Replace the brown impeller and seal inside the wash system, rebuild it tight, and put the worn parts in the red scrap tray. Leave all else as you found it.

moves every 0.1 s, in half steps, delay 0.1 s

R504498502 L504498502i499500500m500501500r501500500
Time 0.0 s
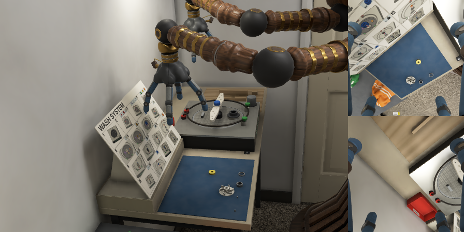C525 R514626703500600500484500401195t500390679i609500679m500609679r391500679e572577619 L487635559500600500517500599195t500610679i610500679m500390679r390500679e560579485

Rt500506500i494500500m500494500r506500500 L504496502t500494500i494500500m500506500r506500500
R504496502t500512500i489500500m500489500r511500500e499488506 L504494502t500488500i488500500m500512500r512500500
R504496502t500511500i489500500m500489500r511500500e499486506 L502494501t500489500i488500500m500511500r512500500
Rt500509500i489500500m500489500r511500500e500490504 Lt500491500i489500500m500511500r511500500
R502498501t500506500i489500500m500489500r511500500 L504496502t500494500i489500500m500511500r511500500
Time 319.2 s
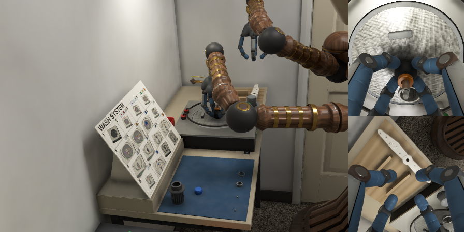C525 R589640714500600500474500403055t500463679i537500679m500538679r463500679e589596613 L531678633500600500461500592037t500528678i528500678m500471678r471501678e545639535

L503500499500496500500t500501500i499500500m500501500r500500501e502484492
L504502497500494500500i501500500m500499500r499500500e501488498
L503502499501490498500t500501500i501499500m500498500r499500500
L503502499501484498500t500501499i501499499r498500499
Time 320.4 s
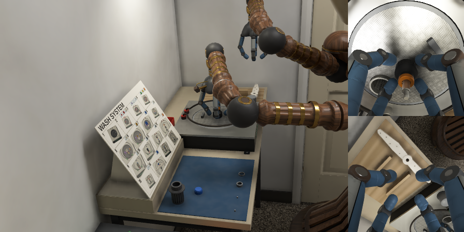C525 R589641714500600500474500403055t500463679i537500679m500538679r463500679e589595613 L532678633500600500400500508054t500537679i537500679m500463678r463500679e546633533

L501498498500406500500e502488496
L503498499500408500500
L503496499500408500500e502488501
L503498499500406500500
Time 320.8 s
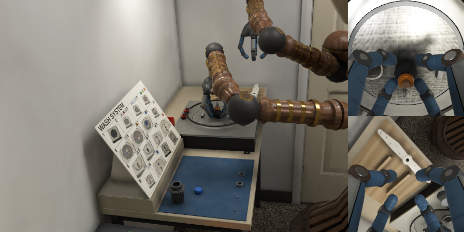C525 R589640714500600500474500403055t500463679i537500679m500538679r463500679e589595613 L531678633500600500415500448053t500537679i537500679m500463678r463500679e546630533

L502498501500406500500e503486499
L502498501500406500500
L503498499500406500500e504484497
L503498499500406500500
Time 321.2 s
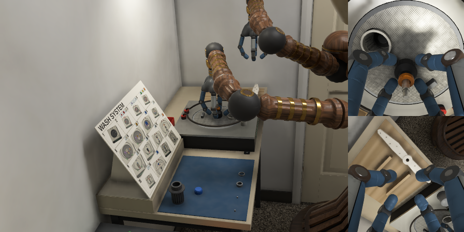C525 R589640714500600500474500403055t500463679i537500679m500538679r463500679e589595613 L531678633500600500471500404053t500537679i537500679m500463678r463500679e547627532

L502498501500406500500e504486497
L502498501500406500500
L501498498500406500500e504482500
L503498499500408500500
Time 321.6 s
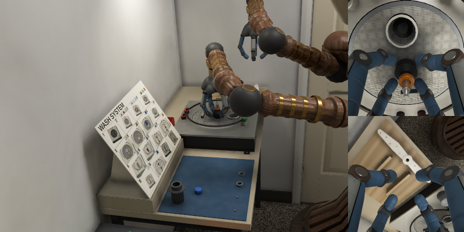C525 R589640714500600500474500403055t500463679i537500679m500538679r463500679e589595613 L531678633500600499550499413053t500537679i537500679m500463678r463500679e548622532

L503496499502408501500e505480498
L503498499502406501500
L501498498500412500500e504482500
L501498498500446500500
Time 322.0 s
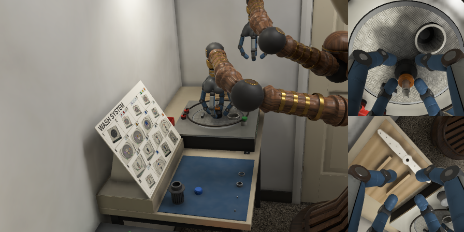C525 R589640714500600500474500403055t500463679i537500679m500538679r463500679e589596613 L532678633500600500591500459053t500537679i537500679m500463678r463500679e549617531

hold
hold
hold
L502498501500502500500t500495500i496500500m500504500r505500500
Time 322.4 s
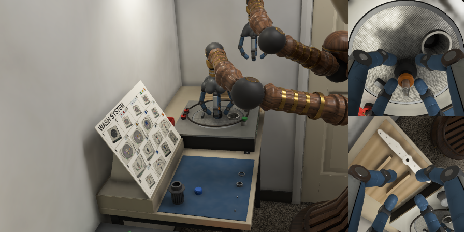C525 R589641714500600500474500403055t500463679i537500679m500538679r463500679e589595613 L531678633500600500598500482053t500537679i537500679m500463678r463500679e550616531

L502498501500504500500
L502498501500506500500t500495500i496500500m500504500
L503498499500510500500t500495500i495500500m500504500r505500500
L503500499500516500500t500495500m500504500r505500500
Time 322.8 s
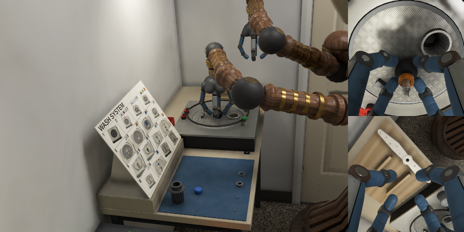C525 R589641714500600500474500403055t500463679i537500679m500538679r463500679e589595613 L531678633500600500598500478044t500531679i533500679m500467678r468500679e550616531

L503500499500526500500t500501500i495500500m500504500r505500500
L502500501500554500500t500501500i495500500m500501500r500501500e496514503
L502500501500582500500t500491496i489500495m500510495r511500494
L503500499500594500500t500482492i478500488m500522489r523500488e493526505
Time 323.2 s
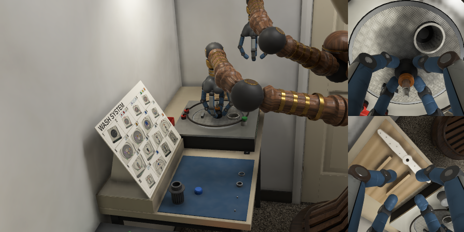C525 R589641714500600500474500403055t500463679i537500679m500538679r463500679e589595613 L531678633500600500586500449041t500531679i529500680m500470679r470501679e549618531

L503500499500594500500t500476488i469500481m500530482r532499481
L502498501500594500500t500478488e494522506
L502498501499594502500
L502498501499594502500e494522506
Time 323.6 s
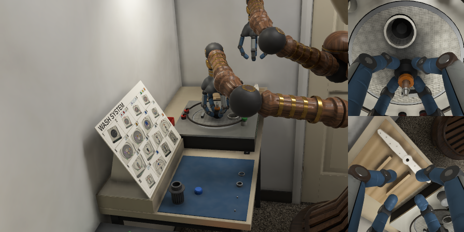C525 R589641714500600500474500403055t500463679i537500679m500538679r463500679e589596613 L531678633500600500530500405037t500527678i528499678m500471678r472500678e548623532

L502498501500594500500
L502498501500594500500e495520504
L502498501500594500500
L504498502500594500500e497516505
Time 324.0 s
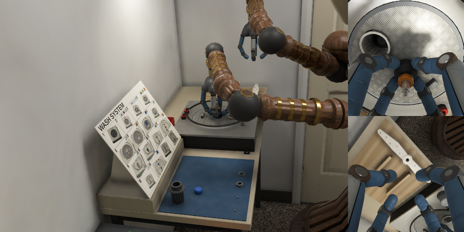C525 R589640713500600500474500403055t500463679i537500679m500538679r463500679e589595613 L531678633500600500459500409036t500527678i528499678m500471678r472500678e547627532

L504498502500594500500
L504498502500594500500e497516505
L504498502500594500500
L504498502500594500500e497516505
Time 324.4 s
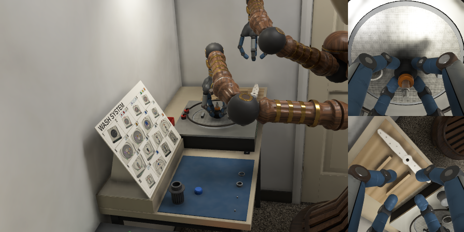C525 R589640713500600500474500403055t500463679i537500679m500538679r463500679e589596613 L531678633500600500409500458036t500527678i528499678m500471678r472500678e546630533

L504498500500594500500
L504498500500594500500e498514504
L503498499500594500500
L503498499500594500500e498514504
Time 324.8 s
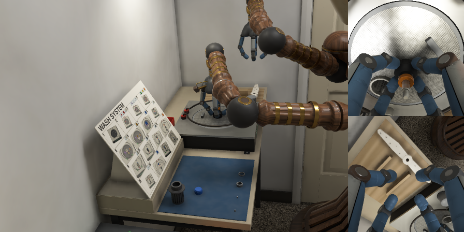C525 R589641714500600500474500403055t500463679i537500679m500538679r463500679e589596613 L531679633500600500404500529036t500527678i528499678m500471678r472500678e546634534

L504498500500594500500
L504498500500594500500e498514504
L503498499500588500500
L503498499498554499500
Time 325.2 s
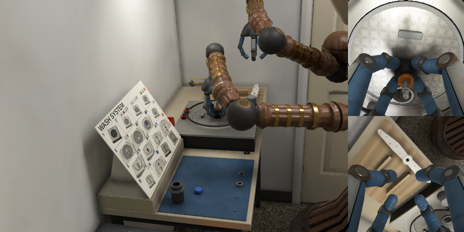C525 R589640714500600500474500403055t500463679i537500679m500538679r463500679e589595613 L531679633500600500447500585036t500527678i528499678m500471678r472500678e545636534

L503498499498518499500
L503498499500502500500
Lt500481490i474501485m501526486r527499485
Lt500488494i483501492m501517492r518499492e501494498
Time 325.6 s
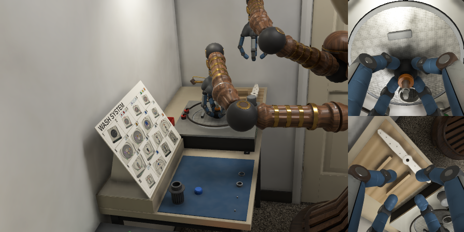C525 R589641714500600500474500403055t500463679i537500679m500538679r463500679e589595613 L531679633500600500461500592036t500527678i528499678m500471678r472500678e545638535

L503498499500498500500t500496498i494500497m500506497r506500497e502484496
L503498499500494500500t500501500i500499500m499500500r499500500e502484496
L503498499500492500500t500501500i501500500m499499500e501490503
L503498499500492500500t500501500i501500500m499499500r499500500
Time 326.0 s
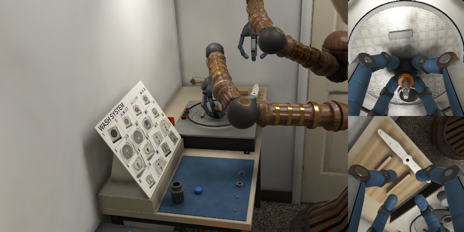C525 R589640714500600500474500403055t500463679i537500679m500538679r463500679e589595613 L531678633500600500458500591040t500529679i530499679m500470678r470500679e546635534

L503500499500486500500t500502500i501500500m500498500r498500500
L503498499500472500500t500506500i505499500m500494500r494500500
L503498499500446500500t500507499i506500499m500493500r494500500e501494498
L502498501500422500500t500505500i506500500m500496501
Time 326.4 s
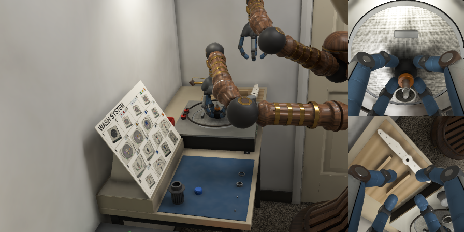C525 R589641714500600500474500403055t500463679i537500679m500538679r463500679e589595613 L532679633500600500443500582048t500534679i533499679m500466678r467500678e546634534

L500498500500410500500i503501500e501492503
L501500498500408500500
L503498499500406500500e503486495
L503498499500406500500
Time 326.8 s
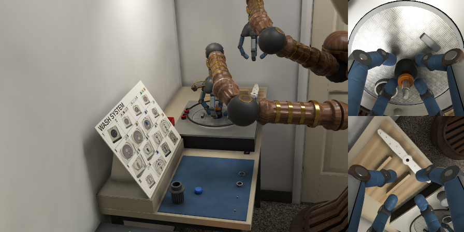C525 R589641714500600500474500403055t500463679i537500679m500538679r463500679e589595613 L531679633500600500404500528054t500537679i537500679m500463679r463500679e546632533

L503498499500406500500e503486499
L502500501500404500500
L502498501500404500500e503486499
L502498501500404500500
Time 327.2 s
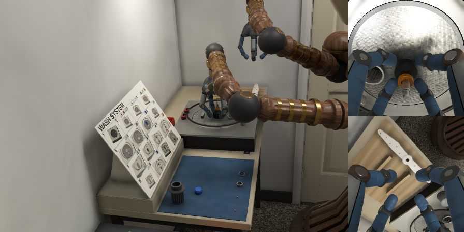C525 R589640714500600500474500403055t500463679i537500679m500538679r463500679e589596613 L531679633500600500410500456054t500537679i537500679m500463679r463500679e547628532

L503498499500404500500e503486499
L503498499500404500500
L503498499500404500500e504480500
L503498499500406500500
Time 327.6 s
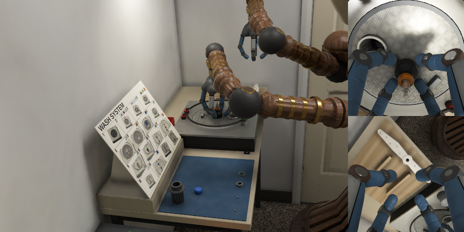C525 R589641714500600500474500403055t500463679i537500679m500538679r463500679e589595613 L532679633500600500463500407054t500537679i537500679m500463679r463500679e548624532

L502498501500406500500e505480498
L500498500500404500500
L501498498500404500500e505480498
L503498499502404501500
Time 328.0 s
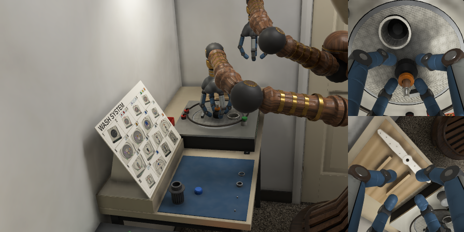C525 R589641714500600500474500403055t500463679i537500679m500538679r463500679e589595613 L531679633500600499535499406054t500537679i537500679m500463679r463500679e549619532

L503496499502404501500e507478499
L503498499500404500500
L501498498500404500500e508476502
L502500501500404500500
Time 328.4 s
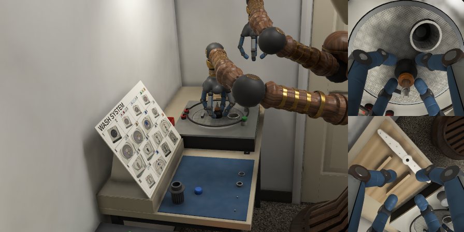C525 R589640714500600500474500403055t500463679i537500679m500538679r463500679e589596613 L532678633500600499589500455054t500537679i537500679m500463679r463500679e551613531

L503498499500406500500e508476502
L503498499502406501500
L501496498502404501500e511474501
L501498498502404501500
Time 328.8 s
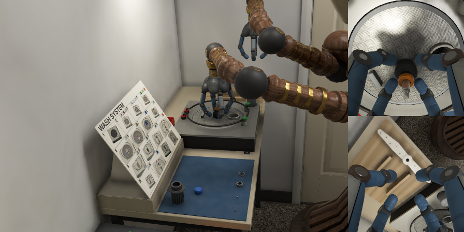C525 R589641714500600500474500403055t500463679i537500679m500538679r463500679e589595613 L532679633500600500597500526054t500537679i537500679m500463679r463500679e553607532

L502498501500424500500e511476506
L503498499500462500500
hold
L503500499
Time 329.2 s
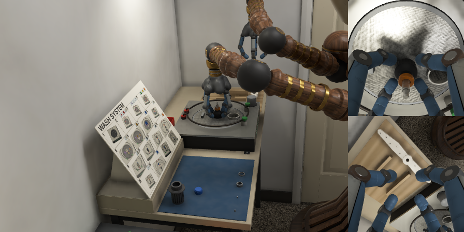C525 R589640714500600500474500403055t500463679i537500679m500538679r463500679e589595613 L531678633500600499576501565054t500537679i537500679m500463679r463500679e555601532

hold
hold
L502498501500502500500t500498500i498500500m500503500r502500500e493516501
L502498501500504500500t500495500i496500500m500506500r504500500e489526499
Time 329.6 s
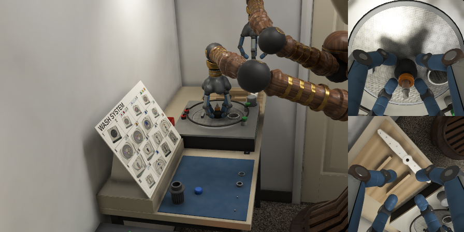C525 R589641714500600500474500403055t500463679i537500679m500538679r463500679e589595613 L532679633500600500576500565054t500537679i537500679m500463679r463500679e555601532

L501498498500506500500i496500500r504500500e488528498
L503498499500508500500t500495500i496500500m500506500r504500500e487530500
L502500501500516500500t500495500i496500500m500506500r505500500e484540500
L502500501500528500500t500495500i496500500m500506500e483548502
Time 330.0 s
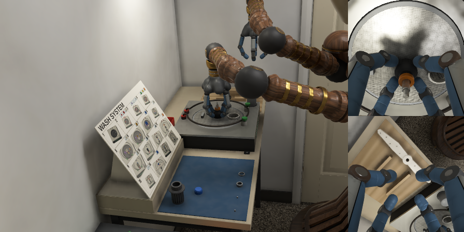C525 R589640714500600500474500403055t500463679i537500679m500538679r463500679e589595613 L531678633500600500580500561042t500531679i533500679m500469679r468500679e553606531

L502500501500554500500t500499500i495500500m500501499r505500500
L502500501500582500500i495500500r499500500
L503500499500592500500t500493497i493500497m501511495r508500496e490530502
L503500499500590500500t500484493i482500490m501524489r520500490
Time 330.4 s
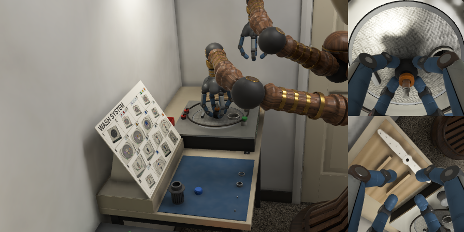C525 R589640714500600500474500403055t500463679i537500679m500538679r463500679e589596613 L531678633500600500599500517041t500530679i529500679m499470679r469500679e550615531

L503500499499588502500t500477488i472500483m501534482r531500483e496510507
L502498501499590502500t500477487i470500482m501534480r531500482e498504508
L502498501500592500500
L502498501500594500500m500533481e493526505
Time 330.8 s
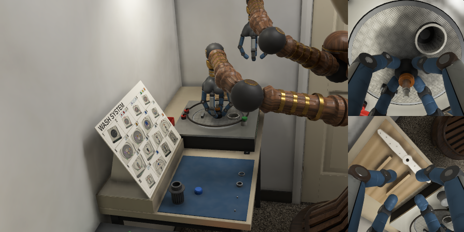C525 R589640714500600500474500403055t500463679i537500679m500538679r463500679e589595613 L531679633500600500591500458037t500528679i528500678m500472679r471500678e549618531

L502498501500594500500t500478488
L502498501500594500500e494522506
L502498501500594500500
L502498501499594502500e494522506
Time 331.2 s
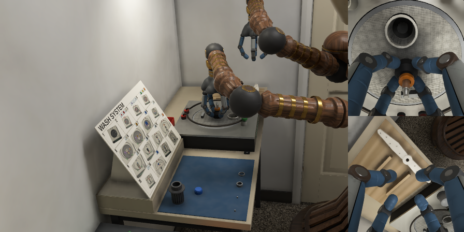C525 R589641714500600500474500403055t500463679i537500679m500538679r463500679e589596613 L531679633500600500541500409037t500528679i528501678m500472679r472500678e548623531

L502498501499594502500
L502498501500594500500e496516507
L502498501500596500500
L502498501500594500500e496516507
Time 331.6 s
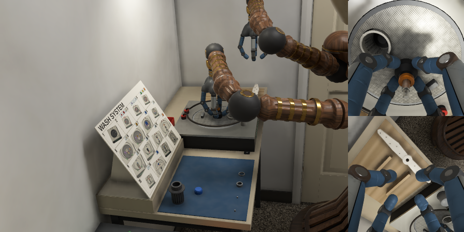C525 R589641714500600500474500403055t500463679i537500679m500538679r463500679e589595613 L531679633500600500470500405037t500528679i528501678m500472679r472500678e547627532

L502496501500576500500e500498504
L502498501499552502500e504478500
L502496501499538502500e504480500
L502496501500534500500
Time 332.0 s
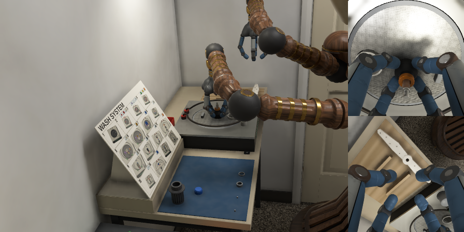C525 R589640713500600500474500403055t500463679i537500679m500538679r463500679e589596613 L531679633500600500421500439037t500528679i528500678m499472679r471501678e547627532

L502496501500532500500
L502496501500534500500
L502496501500534500500r530498483e499504502
L502496501502534501500
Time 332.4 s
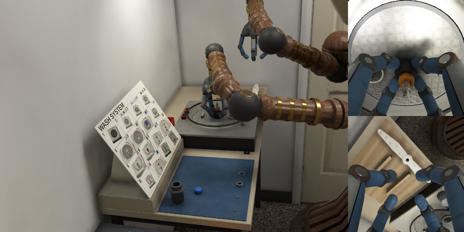C525 R589640713500600500474500403055t500463679i537500679m500538679r463500679e589596613 L531679633500600500409500458037t500528679i528498678m497472679r471502678e547627532

L502496501501536503500i471505483m505533481r530494483
L501496503499536502500i472507483m508533481r531492482
L503496504500536500500
L503496504500536500500i473512483m513533481r531488482e499504506
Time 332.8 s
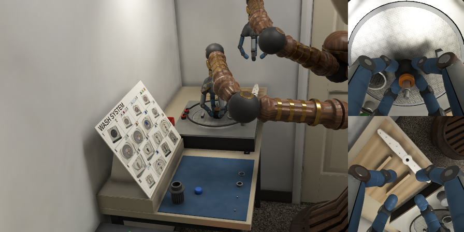C525 R589640713500600500474500403055t500463679i537500679m500538679r463500679e589595613 L531679633500600500401500484036t500528678i526493677m491472679r471506678e547628532

L503498499500494500500i473515483m515532481r530485482
L503498499i473518483m517532482r529483483
Li471518482r528483483
hold
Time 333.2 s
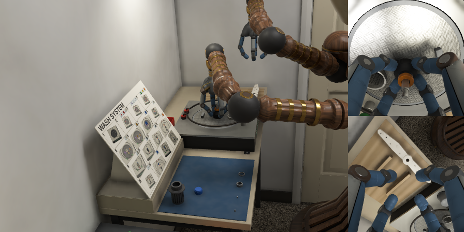C525 R589641714500600500474500403055t500463679i537500679m500538679r463500679e589595613 L531679633500600500401500484036t500528678i528494678m494472679r474506678e547628532

Lt499478488i470518481m514532481r527482483
Lt499483492i474511486m507526486r523490487
Lt500494498i492504497m504509497r507496497
Lt500501500i501500500m500499500r499500500
Lt500501500
Lt500502499i502501499m501498499r499499499
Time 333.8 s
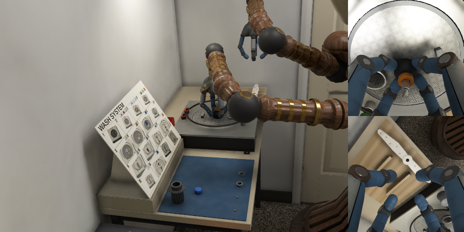C525 R589641714500600500474500403055t500463679i537500679m500538679r463500679e589595613 L531679633500600500401500484038t500529679i529493678m493471679r472507678e547628532

Lt500502499i502501499r499499499
Lt500505500i506502501m503493500r495498500
Lt500506500i506504501m505492500r493495500
Li504505501m505494500r493494501
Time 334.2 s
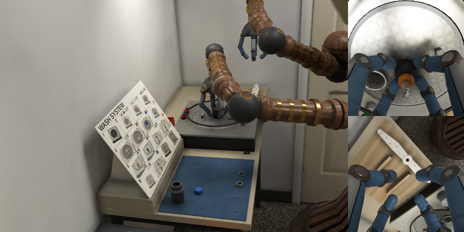C525 R589641714500600500474500403055t500463679i537500679m500538679r463500679e589595613 L531679633500600500401500485047t500533678i533494678m495467679r468506678e547629532

Lt500502500i502504500m504498500r496496501
hold
Li501501500
Lr500499500
hold
Li500501500
L503494499
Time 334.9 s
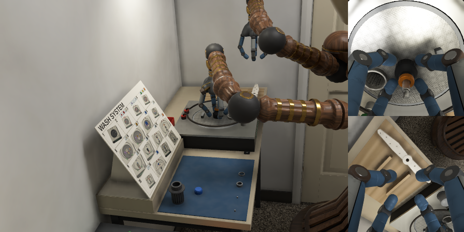C525 R589641714500600500474500403055t500463679i537500679m500538679r463500679e589595613 L531679633500600500401500485054t500537679i537499679m500463679r463500679e547629532

L503474499e507462504
L503448499e513438505
L503418499e514442508
L501406494500498500500e513452509
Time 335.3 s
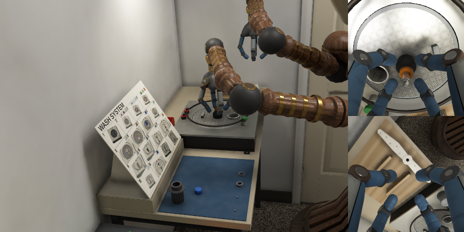C525 R589641714500600500474500403055t500463679i537500679m500538679r463500679e589595613 L531673633500600500401500485054t500537679i537500679m500463679r463500679e548621532

L487414461500480500500e515456481
L472434426500458500500e516468445
L460460397500446500500e517478423
L457480386500442500500e519486413
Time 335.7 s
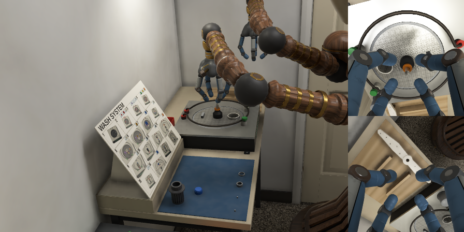C525 R589641714500600500474500403055t500463679i537500679m500538679r463500679e589595613 L527654622500600500407500464054t500537679i537500679m500463679r463500679e552611526

L455490385500442500500e523490415
L457494386498442499500e526494418
L457496386498440499500e527496424
L456498388500440500500e529494429
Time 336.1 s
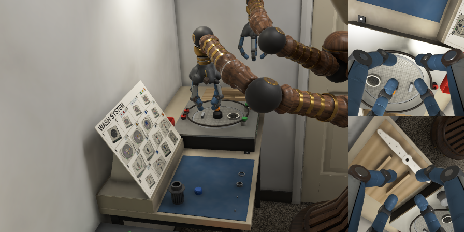C525 R589640713500600500474500403055t500463679i537500679m500538679r463500679e589595613 L518653600500600500428500431054t500537679i537500679m500463679r463500679e558608506

L456498388500442500500e529498434
L457498386497442501500e529496441
L458498389497440501500e531496446
L458496389500440500500e530494453
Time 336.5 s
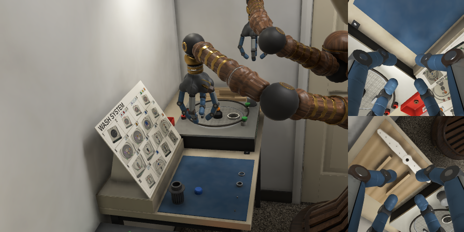C525 R589640713500600500474500403055t500463679i537500679m500538679r463500679e589595613 L508653574500600500466500406054t500537679i537500679m500463679r463500679e565607490

L458496389500442500500e524508456
L456498388497442501500e518516462
L456500388497442501500e517510468
L458500389497440501500e519500474
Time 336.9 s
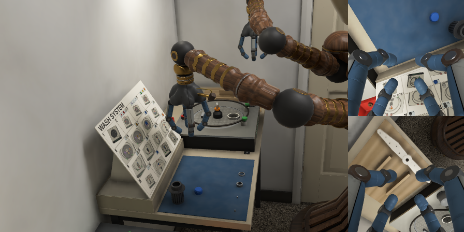C525 R589640713500600500474500403055t500463679i537500679m500538679r463500679e589596613 L497653546500600500516500401054t500537679i537500679m500463679r463500679e572608479

L458506391499440502500e515504476
L458516391499442502500e510510481
L460530397499444502500e505518482
L465544409499446502500e500524484
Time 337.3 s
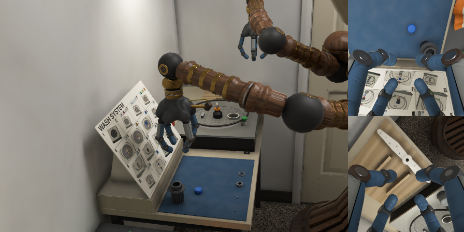C525 R589640713500600500474500403055t500463679i537500679m500538679r463500679e589595613 L488655524500600500554500416054t500537679i537500679m500463679r463500679e576608473

L475556432499452502500e497528485
L482562457497460501500e497530489
L493554480497474501500e494526494
L499542493499486502500e497522494
